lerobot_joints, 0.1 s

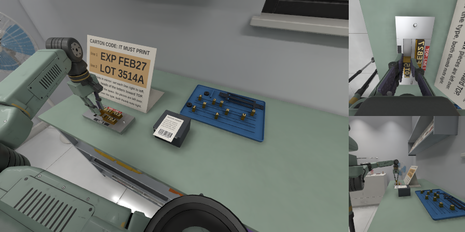R joints -100 104 85 79 77 97 114, 527 496 903, 0 -1 -100, 100 -9 0, 17. Torso joints 588. Base. Head 21 46. Camera 231 28 1318, 64 24 -73, 35 -94 0
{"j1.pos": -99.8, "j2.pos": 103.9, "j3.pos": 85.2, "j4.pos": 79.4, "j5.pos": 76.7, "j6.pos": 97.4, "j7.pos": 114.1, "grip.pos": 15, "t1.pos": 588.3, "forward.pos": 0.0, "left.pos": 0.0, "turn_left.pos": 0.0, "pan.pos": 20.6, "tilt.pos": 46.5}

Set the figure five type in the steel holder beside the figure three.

{"j1.pos": -99.2, "j2.pos": 103.8, "j3.pos": 85.5, "j4.pos": 78.4, "j5.pos": 77.2, "j6.pos": 97.1, "j7.pos": 115.2, "grip.pos": 10, "t1.pos": 588.3, "forward.pos": 0.0, "left.pos": 0.1, "turn_left.pos": 0.0, "pan.pos": 20.6, "tilt.pos": 46.5}
